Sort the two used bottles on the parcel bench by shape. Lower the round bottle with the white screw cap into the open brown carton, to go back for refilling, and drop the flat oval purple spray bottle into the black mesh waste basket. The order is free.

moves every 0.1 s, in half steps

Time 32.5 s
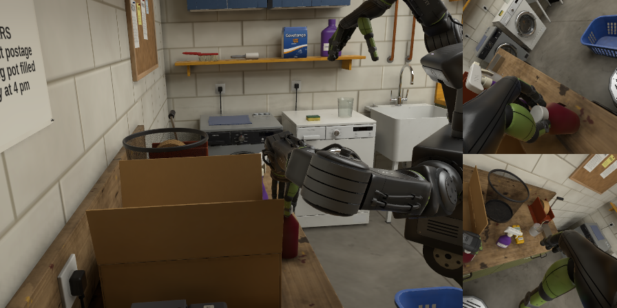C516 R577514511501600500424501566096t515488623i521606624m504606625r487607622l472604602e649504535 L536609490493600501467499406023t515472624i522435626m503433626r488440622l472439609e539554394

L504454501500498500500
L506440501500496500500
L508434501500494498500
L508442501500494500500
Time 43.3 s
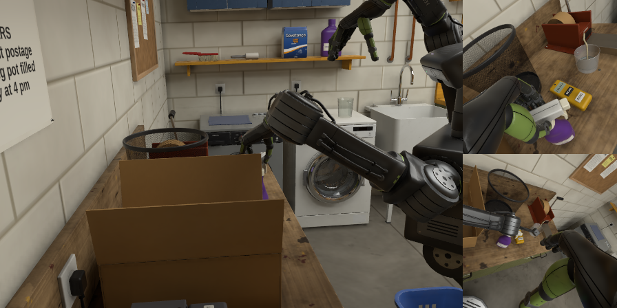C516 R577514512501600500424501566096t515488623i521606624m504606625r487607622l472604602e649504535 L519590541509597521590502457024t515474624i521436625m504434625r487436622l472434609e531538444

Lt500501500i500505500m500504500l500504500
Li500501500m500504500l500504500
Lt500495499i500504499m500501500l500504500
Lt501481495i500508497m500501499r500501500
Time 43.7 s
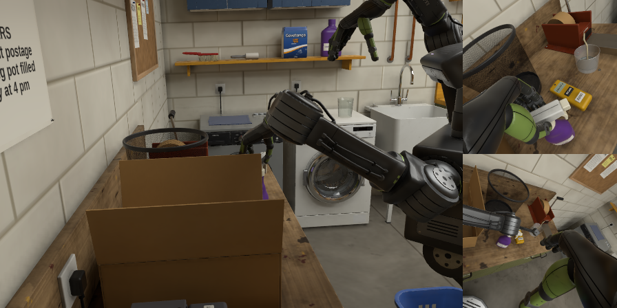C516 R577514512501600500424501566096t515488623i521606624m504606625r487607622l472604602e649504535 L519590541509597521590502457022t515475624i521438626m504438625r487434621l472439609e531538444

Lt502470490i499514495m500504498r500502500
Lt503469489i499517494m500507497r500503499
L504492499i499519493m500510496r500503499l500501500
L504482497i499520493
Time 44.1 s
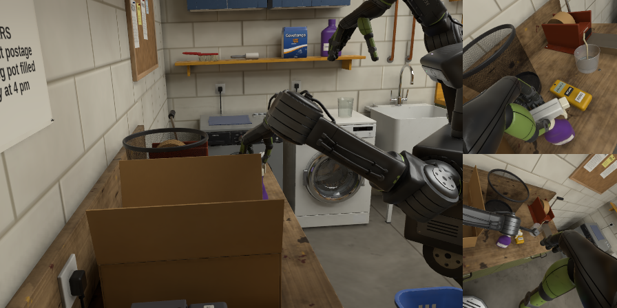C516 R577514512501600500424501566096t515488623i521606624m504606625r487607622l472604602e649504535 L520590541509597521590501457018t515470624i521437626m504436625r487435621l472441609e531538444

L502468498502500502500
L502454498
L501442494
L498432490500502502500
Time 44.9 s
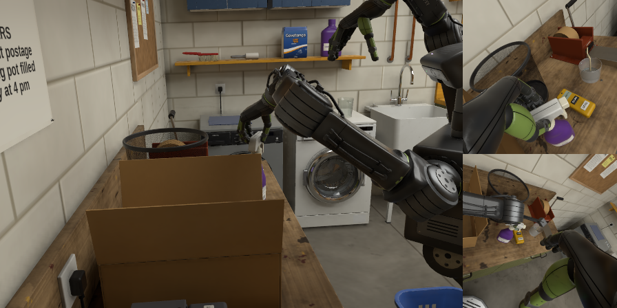C516 R577514512501600500424501566096t515488623i521606624m504606625r487607622l472604602e649504535 L518572538506597524590505456018t515471624i520438626m503437625r487436621l472441609e534533439

L502492500
hold
hold
hold
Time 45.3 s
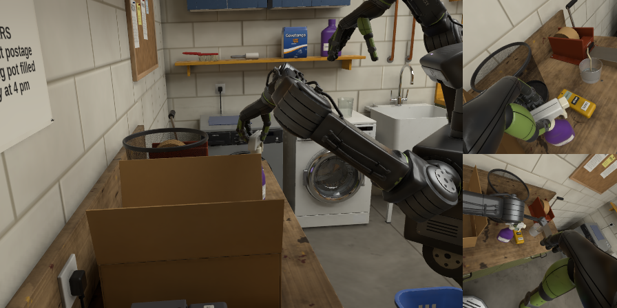C516 R577514512501600500424501566096t515488623i521606624m504606625r487607622l472604602e649504535 L517572538506597523590505456018t515471624i520438626m503437625r487436621l472441609e534533439

L498470490502502502500
L490444479505502503500
L484420468507500507500
L479408461508502509500
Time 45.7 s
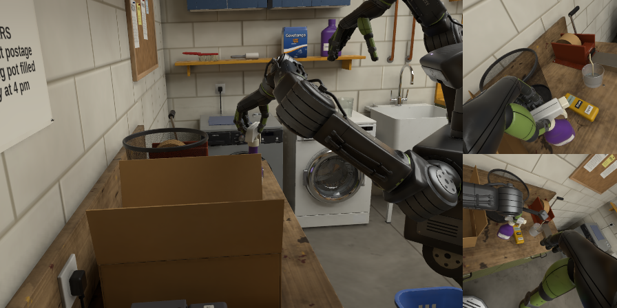C516 R577514512501600500424501566096t515488623i521606624m504606625r487607622l472604602e649504535 L515562534504596527589508456018t515470624i520438626m503437625r487436621l472441609e535532435

L477400457508502509500
L475400460510502510500e507496472
L474400466510500510500
L473400470512500510500
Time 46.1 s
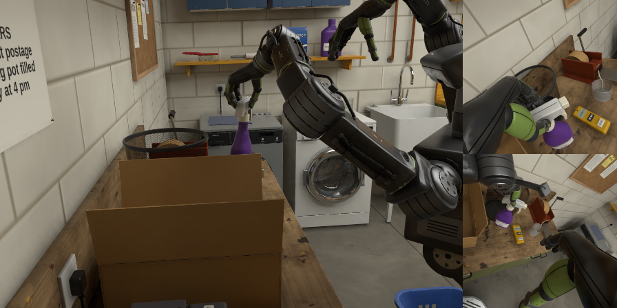C516 R577514511501600500424501566096t515488623i521606624m504606625r487607622l472604602e649504535 L508541526498594533588518456018t516470624i520437626m503437625r487436621l472441609e537530429

L473400474512500512500
L469400475512500512500t501471488i500520492r500501500
L462402478512500512500
L453412484515498514500
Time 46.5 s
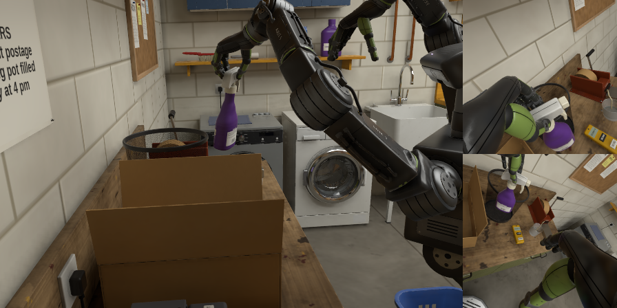C516 R577514512501600500424501566096t515488623i521606624m504606625r487607622l472604602e649504535 L499520521491590542586528458018t516470624i519437626m503437625r487436621l472441609e540526429

L434434493515496518500
L419464502515496518500
L413506511513496514500e472530513
L416538516510494510500
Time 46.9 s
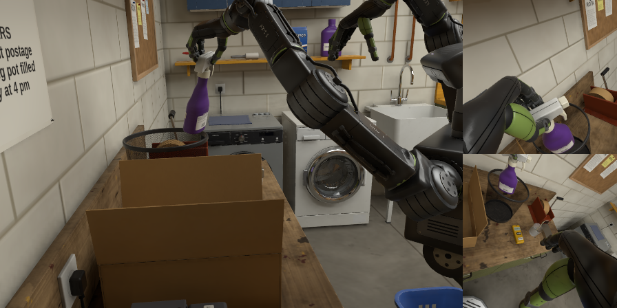C516 R577514512501600500424501566096t515488623i521606624m504606625r487607622l472604602e649504535 L482513521480584550583542463018t516469624i519437626m503437625r487436621l472441609e538528433

L426560521505492505500t501473489i501522491
L439568524502492502500
L448576527500492500500
L456578526500494498500
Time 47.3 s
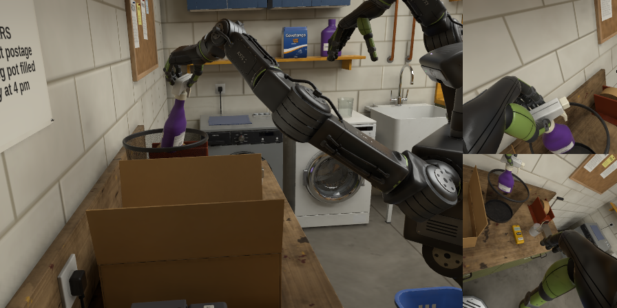C516 R577514512501600500424501566096t515488623i521606624m504606625r487607622l472604602e649504536 L466529527477583550585543469018t516470624i521437626m503437625r487436621l472441609e533535437

L460584525497492496500
L464586524497492494500t500472489i499520492
L468590524495494495500
L473590519495494495500
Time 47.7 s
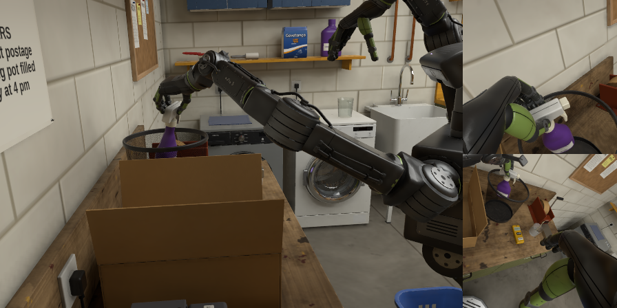C516 R577514512501600500424501566096t515488623i521606624m504606625r487607622l472604602e649504536 L457549532479586546588537472018t515470624i522437626m503437625r487436621l472441609e529541442

L480594516497494496500e480540514
L488590512498496498500
L495574507498498498500
L498550502500498500500
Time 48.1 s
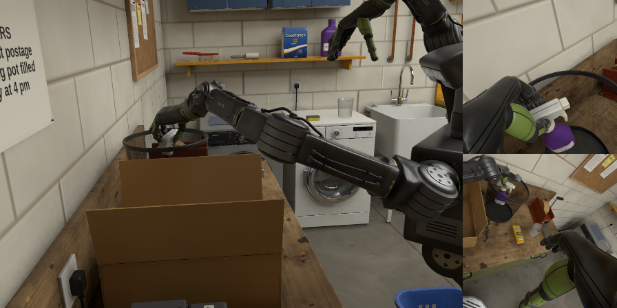C516 R577514512501600500424501566096t515488623i521606624m504606625r487607622l472604602e649504535 L452570535480588543590533473018t515470624i522437626m503437625r487435621l472441609e525549444

L504526499
hold
hold
hold
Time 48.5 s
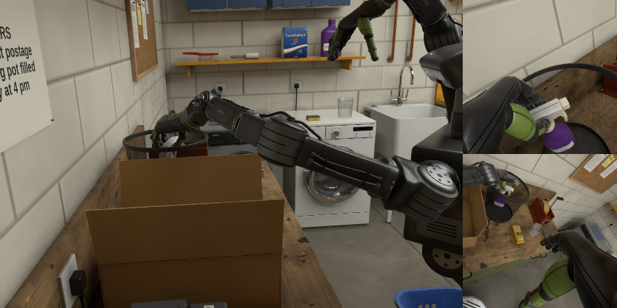C516 R577514512501600500424501566096t515488623i521606624m504606625r487607622l472604602e649504535 L452574535480588543591533474018t515470624i522437626m503437625r487435621l472441609e525550443

hold
hold
L504496501t500486496i499511497m501505498r500501500
Lt500501500i500501500m500501500r500501500
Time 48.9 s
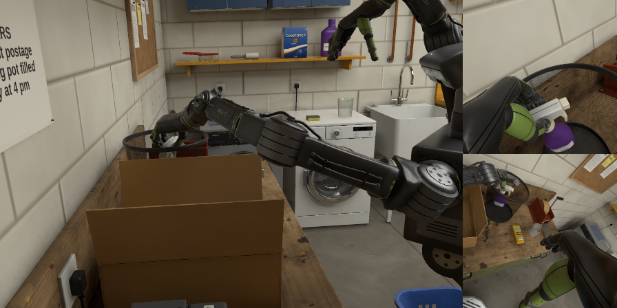C516 R577514512501600500424501566096t515488623i521606624m504606625r487607622l472604602e649504535 L452574535480588543591533474018t515470624i522437626m504436625r487435621l472441609e525550443

Lt500502500i500498500m500498500r500498500l500498500
Lt500503500i500496500m500495500r500495500l500495500
Lt501508500i500488500m500489500r500490500l499486500
Lt500509500i499488499m500490500r500491500l500488501
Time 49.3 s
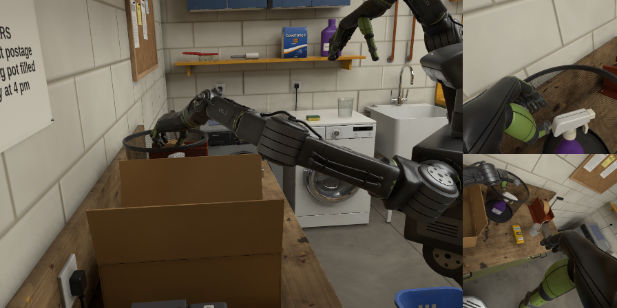C516 R578514512501600500424501566096t515488623i521606624m504606625r487607622l472604602e649504535 L453573535480588544590534474028t515475624i522432626m504431626r487430621l472435609e525550443

Li499492499l500488500
Ll501492500
hold
hold
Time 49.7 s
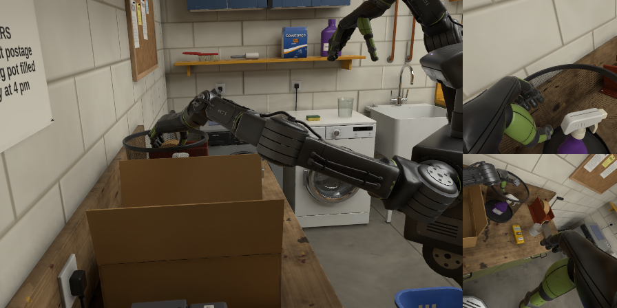C516 R577514512501600500424501566096t515488623i521606624m504606625r487607622l472604602e649504535 L452574535480588543590534474042t515481624i521424625m504425625r487425621l472422609e525550443

L504486499
L506466497
L511444492
L519428483
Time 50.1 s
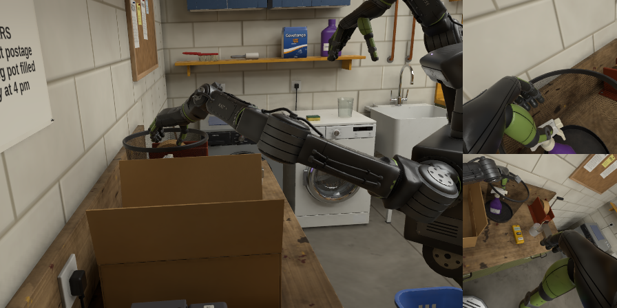C516 R577514512501600500424501566096t515488623i521606624m504606625r487607622l472604602e649504535 L453568535480588543590534474042t515482624i521424625m504425625r487424621l472422609e526548443

L530422473498502500500
L538426463496502501500
L542428458496502503500
L542434458496502501500
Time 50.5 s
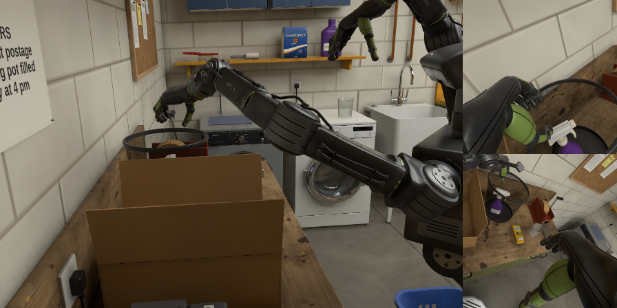C516 R577514512501600500424501566096t515488623i521606624m504606625r487607622l472604602e649504535 L460552527479588542590534472042t515482624i521424625m504425625r487424621l472422609e529541437

L537440465
L527450477498502500500
L518468489
L510484496
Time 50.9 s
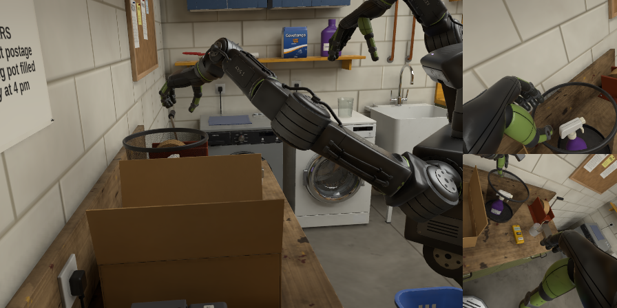C516 R577514512501600500424501566096t515488623i521606624m504606625r487607622l472604602e649504535 L465542521479589541589534471042t515482624i521424625m504425625r487424621l472422609e532537433

L504494499
hold
hold
hold
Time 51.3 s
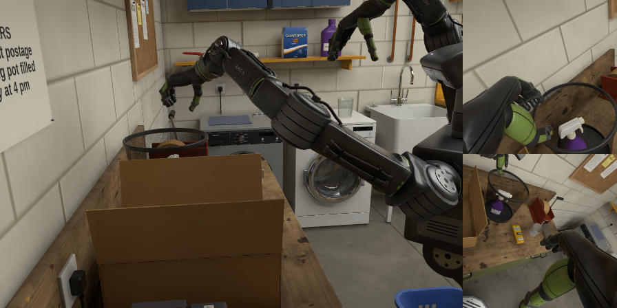C516 R577514512501600500424501566096t515488623i521606624m504606625r487607622l472604602e649504535 L465542521480589541589534471042t515482624i521424625m504425625r487424621l472422609e532537433

hold
hold
hold
hold
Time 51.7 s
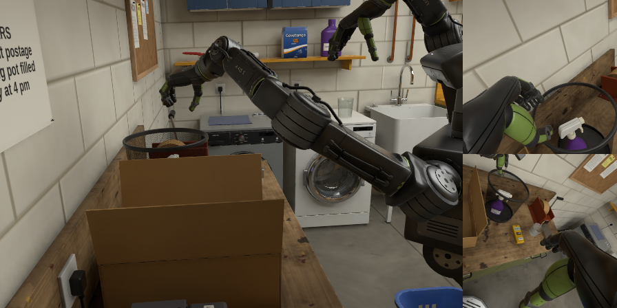C516 R577514512501600500424501566096t515488623i521606624m504606625r487607622l472604602e649504535 L465541521480589541589534471042t515482624i521424625m504425625r487424621l472422609e532537433

hold
hold
hold
hold
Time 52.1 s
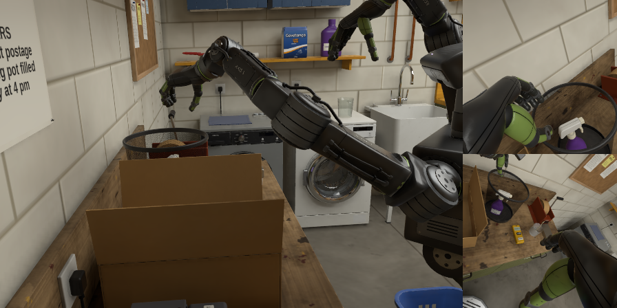C516 R577514512501600500424501566096t515488623i521606624m504606625r487607622l472604602e649504535 L465542521480589541589534471042t515482624i521424625m504425625r487424621l472422609e532537433

done
